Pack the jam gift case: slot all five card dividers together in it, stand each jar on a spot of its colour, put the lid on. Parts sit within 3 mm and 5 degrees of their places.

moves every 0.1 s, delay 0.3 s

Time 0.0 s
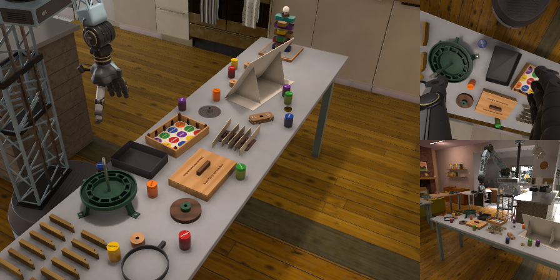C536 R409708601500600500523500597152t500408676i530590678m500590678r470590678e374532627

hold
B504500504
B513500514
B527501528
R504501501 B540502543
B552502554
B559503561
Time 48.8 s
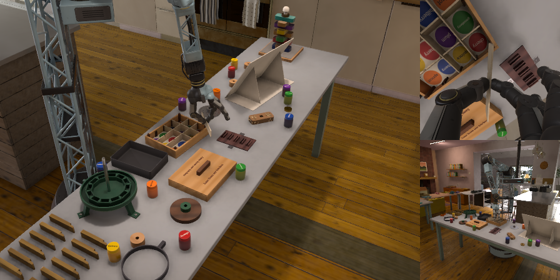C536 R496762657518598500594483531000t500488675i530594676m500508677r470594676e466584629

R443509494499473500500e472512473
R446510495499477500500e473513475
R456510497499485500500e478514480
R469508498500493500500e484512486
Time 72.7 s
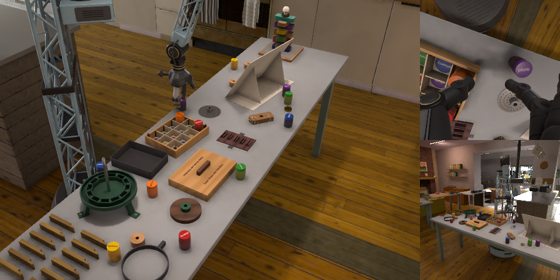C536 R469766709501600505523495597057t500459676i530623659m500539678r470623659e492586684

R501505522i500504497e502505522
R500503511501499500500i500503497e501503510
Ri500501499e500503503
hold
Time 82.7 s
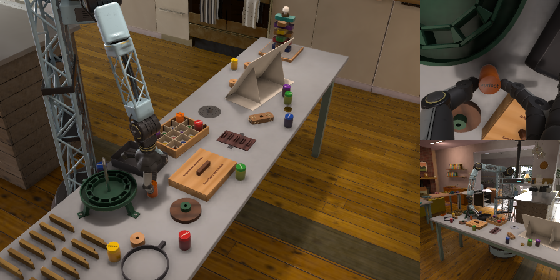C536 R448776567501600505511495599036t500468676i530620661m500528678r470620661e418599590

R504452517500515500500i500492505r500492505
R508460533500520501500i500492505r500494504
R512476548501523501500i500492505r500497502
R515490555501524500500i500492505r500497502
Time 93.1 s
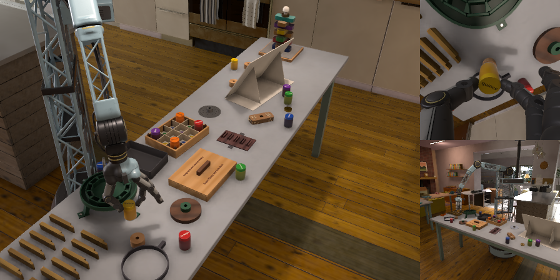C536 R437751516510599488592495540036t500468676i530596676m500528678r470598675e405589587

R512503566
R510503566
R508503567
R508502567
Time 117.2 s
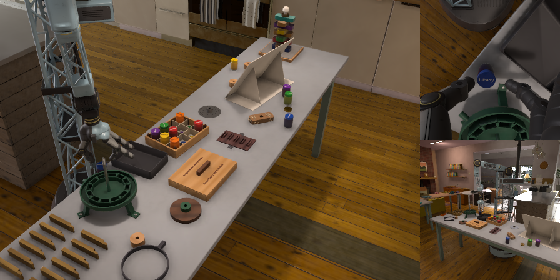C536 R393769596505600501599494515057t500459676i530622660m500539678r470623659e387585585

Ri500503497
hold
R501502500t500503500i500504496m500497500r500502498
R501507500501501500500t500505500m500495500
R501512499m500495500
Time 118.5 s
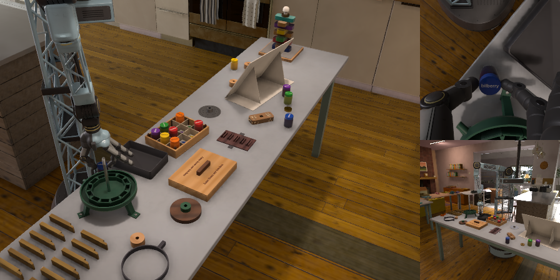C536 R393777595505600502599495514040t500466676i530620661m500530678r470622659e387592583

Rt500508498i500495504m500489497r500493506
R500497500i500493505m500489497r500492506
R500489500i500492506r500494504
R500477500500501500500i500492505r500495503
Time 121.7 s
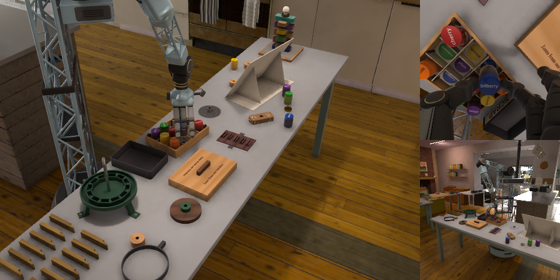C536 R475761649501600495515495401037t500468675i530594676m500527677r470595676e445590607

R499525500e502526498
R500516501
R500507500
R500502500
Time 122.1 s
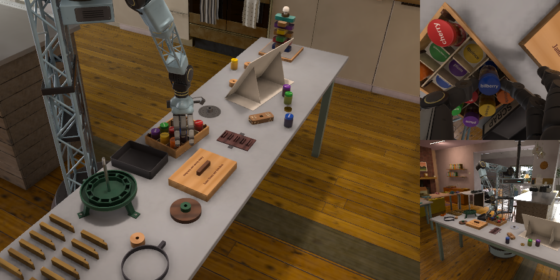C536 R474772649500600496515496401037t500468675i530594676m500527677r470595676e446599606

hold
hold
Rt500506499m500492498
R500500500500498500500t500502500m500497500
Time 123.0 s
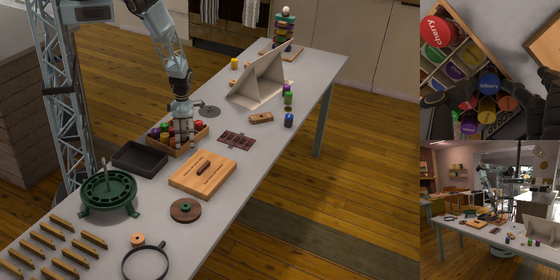C536 R474775649500600496517496401039t500467676i530594676m500529678r470595676e446603606

R500487500500502500500t500495500m500505500
R500479499t500496500i500508496m500505500r500508496
R499474500500501500500t500498500i500515492r500518490
R500475500i500521487m500502500r500520488e496475501
R500482501i500516490r500518488e497483501
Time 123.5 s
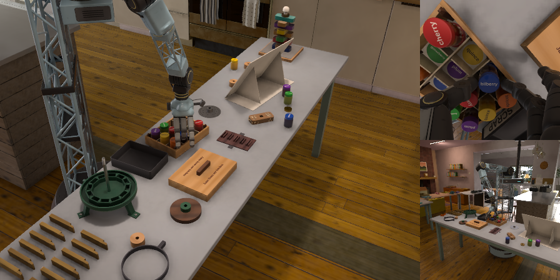C536 R474772648500600496515496401045t500464676i530595675m500532678r470596675e446600606

R500491500i500511492r500512492e499491501
Ri500507495r500508494e500498501
Ri500506495r500505496
Ri500505496
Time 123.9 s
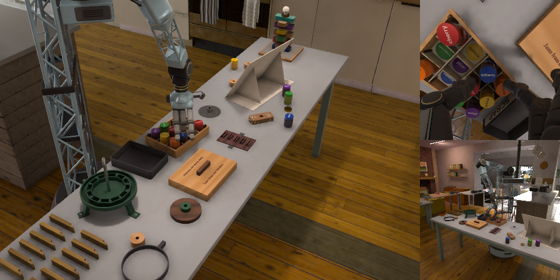C536 R474763648500600496514496401050t500462676i530615664m500535678r470616664e445591607

B501500501
B502500508
Ri500501499 B505500520
R501500502 B509500535
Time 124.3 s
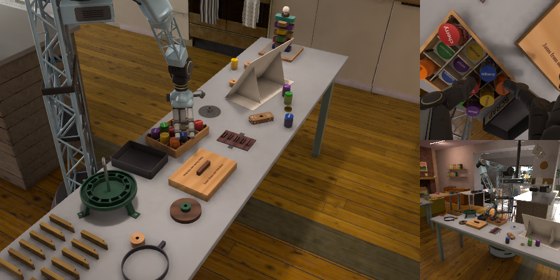C536 R474762648500600496514496401050t500462676i530623658m500535678r470624657e445591607

B512500547
B514501556
B516501563
B517501566
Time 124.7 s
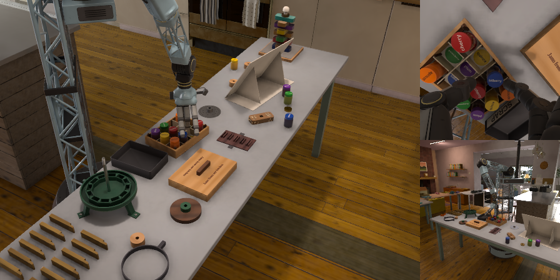C536 R481762659501600496522496403050t500462676i530624657m500535678r470624658e457591617

R500500501 B516501565
B515501563
R499499500 B513501557
B511500546
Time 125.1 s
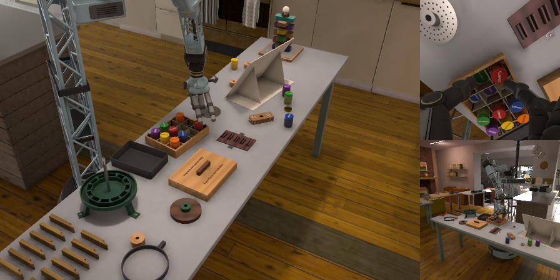C536 R493762685501600496540496408050t500462676i530624657m500535678r470624658e478591640

B508500533
R500500498 B504500520
hold
R499500498
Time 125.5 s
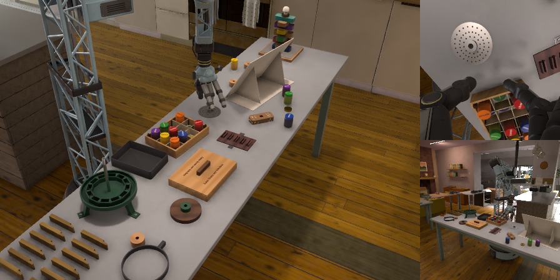C536 R499762706502600496553496415050t500462676i530624657m500535678r470624658e489591656

hold
R500500500
hold
hold
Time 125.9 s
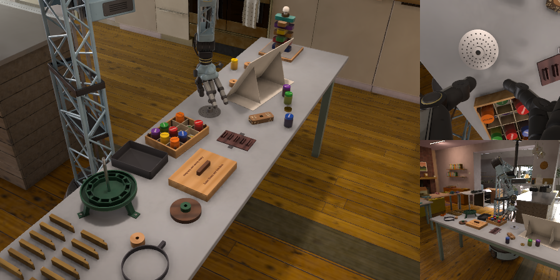C536 R500762710502600496555496417050t500462676i530624657m500535678r470624658e491591660

hold
R508500496t500498500m500502500
R517501490t500496500m500504500
R532501483500499500500e502493506
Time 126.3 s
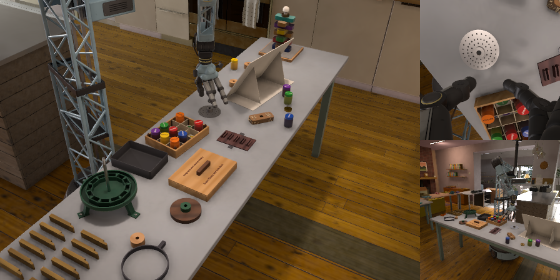C536 R500762711502600496555496417050t500462676i530624657m500535678r470624658e491591661

R543502479501498499500
R554502478502497498500t500499500
R561502480502496497500e502503503
R565501484502495496500e499513493
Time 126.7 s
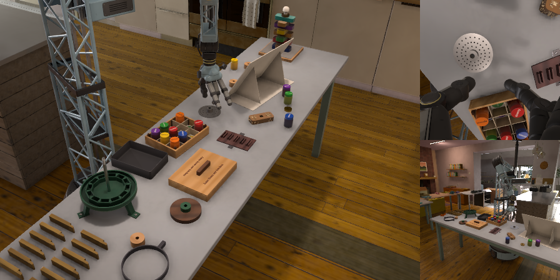C536 R509763706502600497556496417056t500459676i530624657m500539678r470624658e492588663

R566502489502495496500e497523486
R567502496502495496500
R567502505503494496500
R566502515503494495500
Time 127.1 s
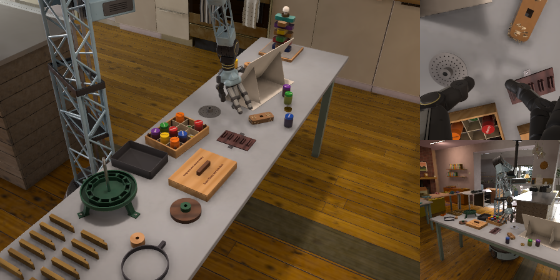C536 R534764699506600500561496421057t500459676i530624657m500539678r470624658e492593661

R563502523503494495500
R559502533502495495500
R555502541502495496500
R549502547503495496500
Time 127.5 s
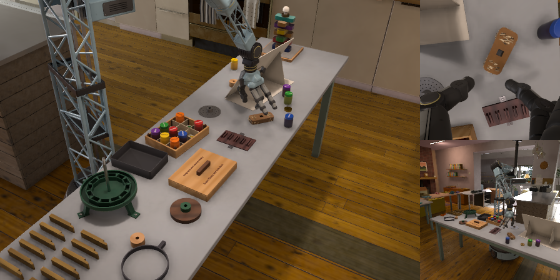C536 R561764702510599505567496426057t500459676i530624657m500539678r470624658e493608660

R545502551503494495500
R541502555503494495500
R538503558503495496500
R535503560503495496500e512527547
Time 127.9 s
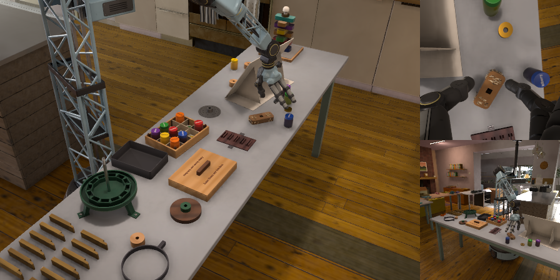C536 R581765716513599509571497430057t500459676i530624657m500539678r470624658e497619668

R532503560503495496500e511525551
R528505558502496496500e507526551
R523507552501497497500e504527550
R516508540
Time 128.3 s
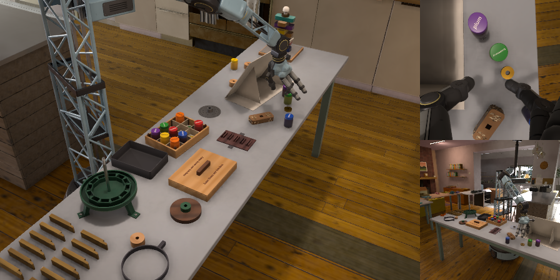C536 R597766739517597515576497435057t500459676i530624657m500539678r470624658e502631685

R511506527
R505504514
hold
hold
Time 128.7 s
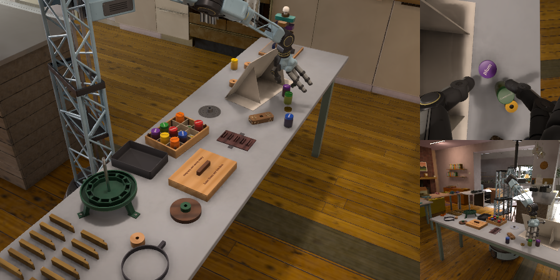C536 R606768759519597517579496439057t500459676i530624657m500539678r470624658e503642705

hold
hold
Re501496502
Re502493505
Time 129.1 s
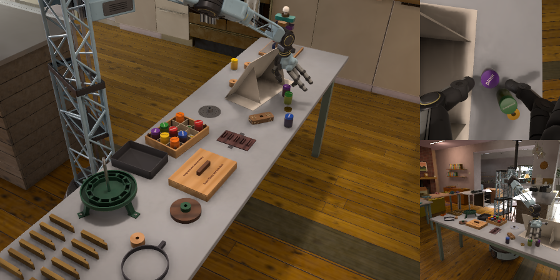C536 R608769763520597517579495439057t500459676i530624657m500539678r470624658e503644710

R500500501e502491507
Re502491508
Re502492508
R500500500t500501500m500499500e502493508
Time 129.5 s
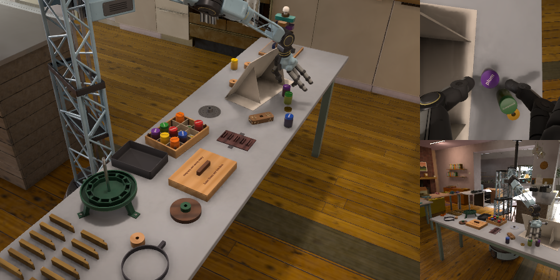C536 R608769763520596517579495439057t500459676i530624657m500539678r470624658e503643711

R502505500t500505500m500495500e499503509
R504511500e496515511
R503517500501500500500t500505500m500495500e495522512
R502518500t500505500m500495500e494521511
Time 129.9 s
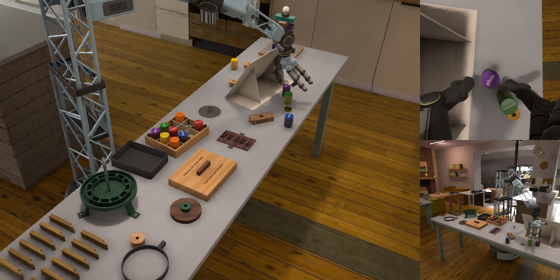C536 R608769763520596517579495439057t500459676i530624657m500539678r470624658e504640714

R501512500t500505500m500495500e496514507
R499506501t500505500m500495500e499507504
Rt500505500m500495500e500501501
Rt500499500m500495500
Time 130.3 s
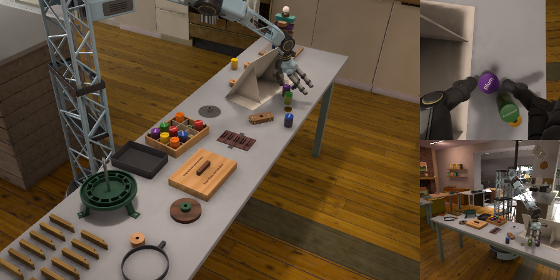C536 R609775763520596518579495439046t500464676i530624657m500533678r470624658e503647718

Rt500501500m500498500
Rt500504499i500498502m500494498r500499501
Rt500508498i500495505m500491497r500495505
R500499500t500508498i500493506m500490497r500490508
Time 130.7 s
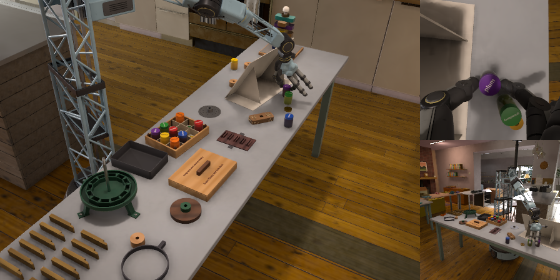C536 R609776763520596518579495439038t500467676i530624657m500528678r470624658e502649719

R500490500t500509498i500492506m500489497
R500479500t500508498i500492506r500492506
R501460499i500492506r500492505
R500447499i500492505r500492505
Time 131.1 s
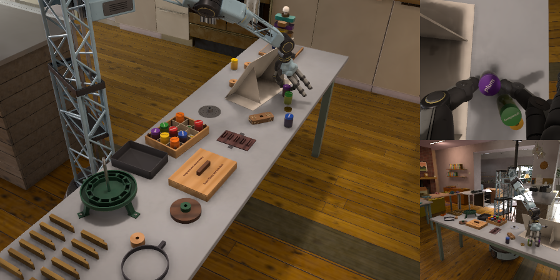C536 R609776763520596518579495439036t500469676i530619662m500528678r470617663e502649719

R500435496i500492505r500492505
R499432492i500492505r500492505e504436476
R498437477i500492505r500492505
R496450461i500492505
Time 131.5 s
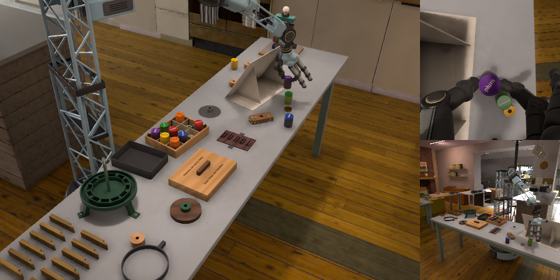C536 R609760763521596518579495439036t500469676i530609669m500528678r470608670e505634712

R492472443
R487491434
R480504432e486487450
R474508436e484487452
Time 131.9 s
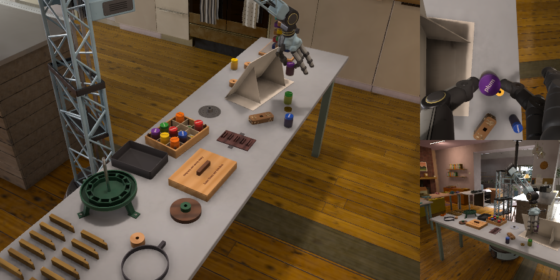C536 R607736748521596518579494439036t500469676i530599675m500528678r470599675e505607695

R465508440
R458508445
R450509451
R444509459e479474465
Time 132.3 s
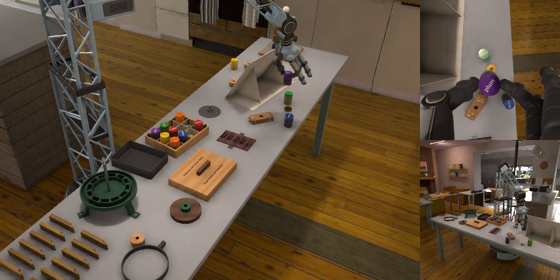C536 R597739722520596518579495439036t500469676i530598675m500528678r470599675e499602674

R438510468
R435509474
R433509480e487469490
R432509484
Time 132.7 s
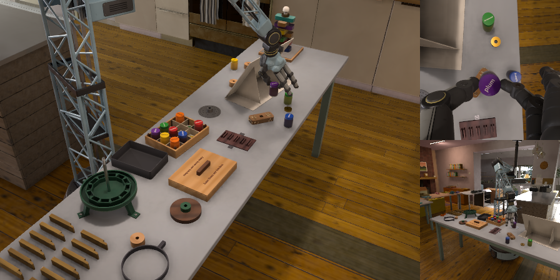C536 R579743706521596518579495439036t500469676i530598675m500528678r470599675e492595661

R431509488499500501500
R430510491
R431509492e513473545
R430510492e515482547
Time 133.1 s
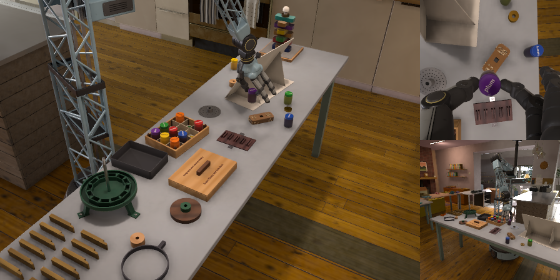C536 R551747697521596518579495439036t500469676i530598675m500528678r470599675e487581657

R430509489e514492542
R431509486
R432509483e509508517
R433510480e506514503
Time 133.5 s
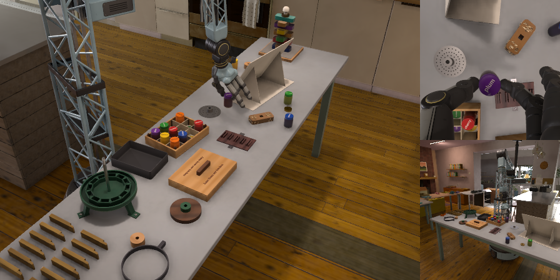C536 R523751693521596518579494439036t500469676i530598675m500528678r470599675e491570674

R435511475e503519490
R438511471e500522480
R445512467e497522472
R454513465e494523468
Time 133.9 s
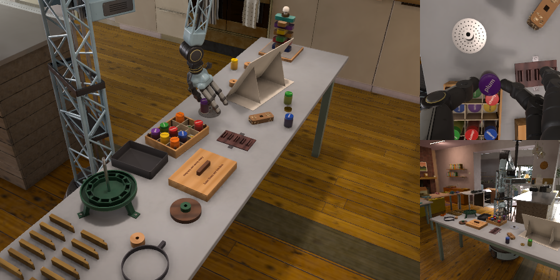C536 R495755686521596518579494439036t500469676i530598675m500528678r470599675e495572683

R468511470
R481508478
R492504489
hold
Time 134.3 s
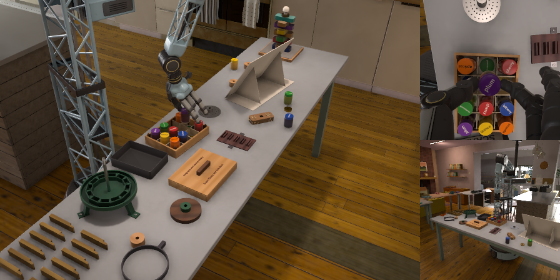C536 R473760670520596518579495439036t500469676i530598675m500528678r470599675e494584670

hold
R500499500
R500500500
R501507501501500500500
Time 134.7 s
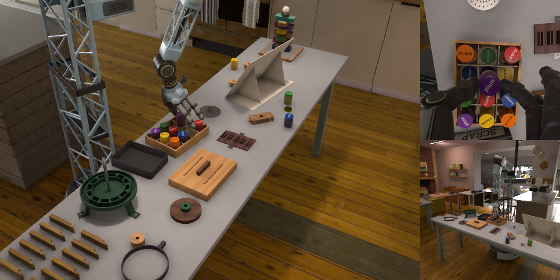C536 R471761668520596518579495439036t500469676i530598675m500528678r470599675e493585667

R501516502
R501524501501500501500e502524494
R501527501e502526494
R500523500e501524495
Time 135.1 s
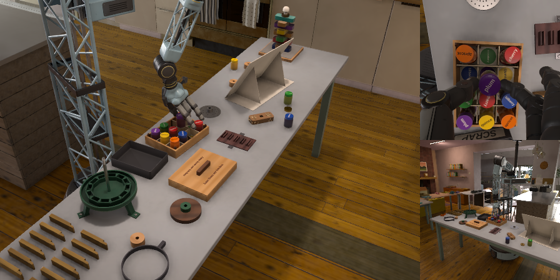C536 R471765668520596519579496439036t500469676i530598675m500528678r470599675e494589667

R499516500e502517499
Re501509501
R499502501
hold
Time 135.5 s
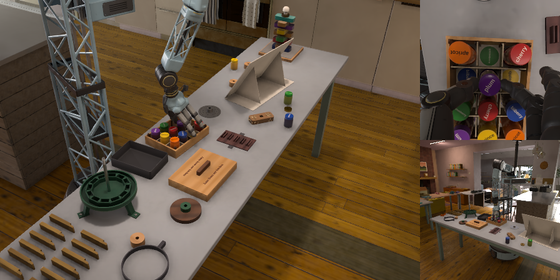C536 R472774668519596519579496439036t500469676i530598675m500528678r470599675e494598665

R500499500
Rt500506499m500492498
R500500500500499500500t500502499m500497499
R500500500500498500500t500499500m500501500
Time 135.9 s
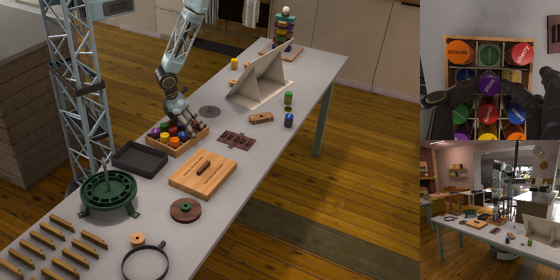C536 R471775668519596519579496439036t500469676i530598675m500528678r470599675e495599665

hold
Rt500499500m500501500
Rt500499500m500501500
R500498500t500497500m500503500
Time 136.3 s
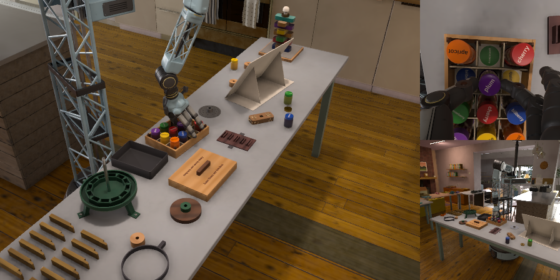C536 R472775668519596519580496440038t500468676i530598675m500529678r470599675e495599666

R500491500500501500500t500493500i500509495m500507500r500509495
R502484501500502500500t500491500i500515491m500509500r500514491
R515481503500503500500t500493500i500516490r500518488
R532483506500504500500t500497500i500514490r500516488e498473506
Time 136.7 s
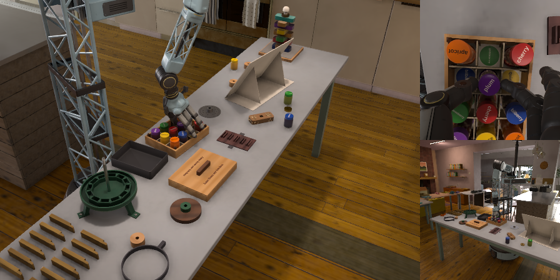C536 R472774668519596519580496440042t500466676i530598675m500531678r470599675e495598666

R549489509499510500500t500499500i500512491r500512490e500476510
R559494510499517501500i500509492r500507494
R564497511499522501500i500506495r500504496
R565499511498525502500e507491522
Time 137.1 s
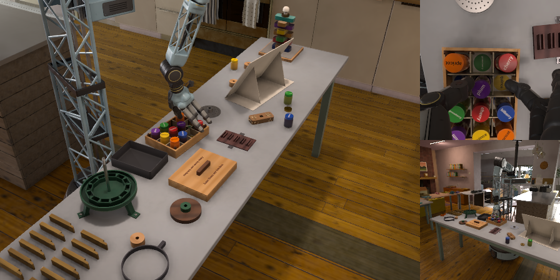C536 R480767670520596518577496436057t500459676i530616664m500539678r470619662e494590668

R565499512498526502500i500502498e508494524
R565499512498527502500r500501499e512498535
R565499512499527501500e515502545
R565500513499526501500i500504496e515505546
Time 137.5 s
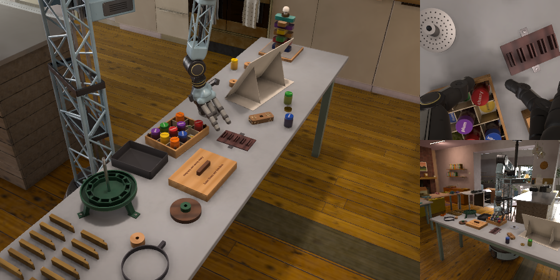C536 R509766675522597508548497412057t500459676i530624657m500539678r470624657e496583676

R565500512498526502500i500505496e511508534
R565500511498526502500
R565500511499526502500i500503497e506517509
R566500512499526502500e504521499
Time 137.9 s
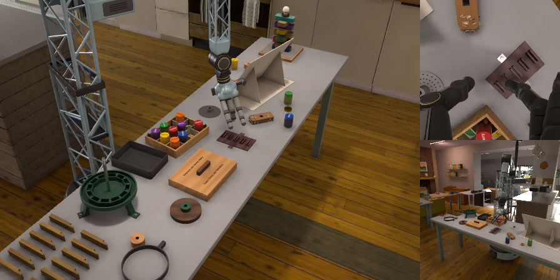C536 R533766679521598500517497402057t500459676i530621660m500539678r470624657e500584688

R566500511499526502500
R565500510500526501500e504533497
R561500510500524501500e504539497
R557500509500522501500e503542499
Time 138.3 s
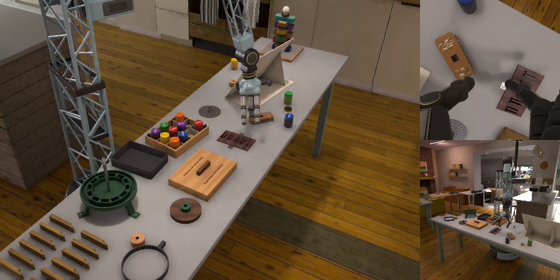C536 R559766684515599492480495402057t500459676i530625657m500539678r470624657e502591691

R551502509500518500500e503544502
R547504508500513499500
R540506507500508499500
R533505505500504499500
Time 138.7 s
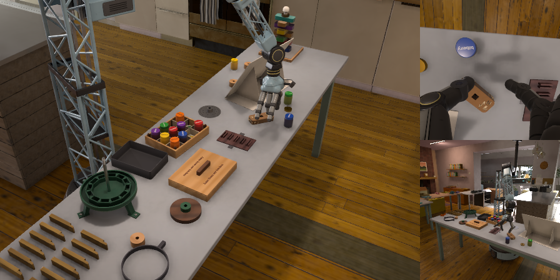C536 R586766688509599488446495416057t500459676i530625656m500539678r470624657e504611690

R522505503500502499500
R511504501
hold
hold
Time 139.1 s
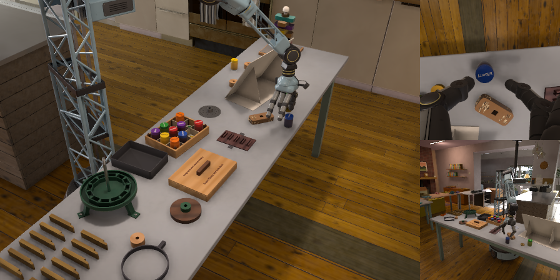C536 R599769690507599488439494421057t500459676i530625656m500539678r470624657e504625694

hold
R501505500t500502500m500498500
R501511500t500505500m500495500
R501516500
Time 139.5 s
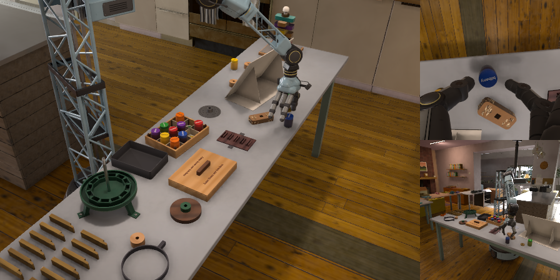C536 R600769691508599487439495421057t500459676i530625656m500539678r470624657e504629695

R501516500t500505500m500495500
R500513500t500505500m500495500
R500506500t500505500m500495500
Rt500505500m500495500
